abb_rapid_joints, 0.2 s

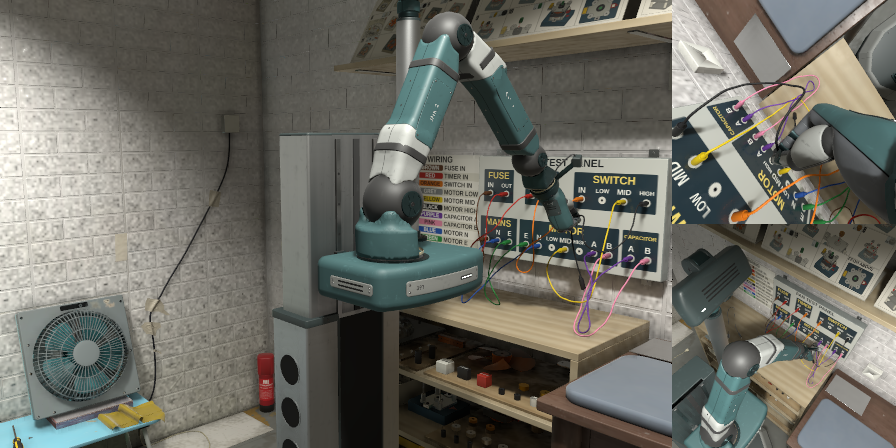R joints -84 18 121 -1 161, 128 579 263, -9 97 -22, 24 -19 -95, 0, tips 14 39 125, 17 49 125, 6 45 63. Torso joints 660. Base. Camera 850 -830 457, -75 65 -14, 66 75 -1
MoveAbsJ [-83.6,17.6,121.2,-0.6,161.1], vmax, fine, tool0;
g_MoveTo 0.0;
Set_thumb [14.2,39.5,125.2];
Set_index [17.1,48.6,124.7];
Set_middle [6.2,44.8,62.6];
Set_torso [660.2];
Set_base [0.0,0.0,0.0];

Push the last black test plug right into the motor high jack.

MoveAbsJ [-83.8,15.6,119.6,2.5,160.7], vmax, fine, tool0;
g_MoveTo 0.1;
Set_thumb [16.1,50.9,121.7];
Set_index [18.3,39.9,121.5];
Set_middle [6.2,44.8,63.0];
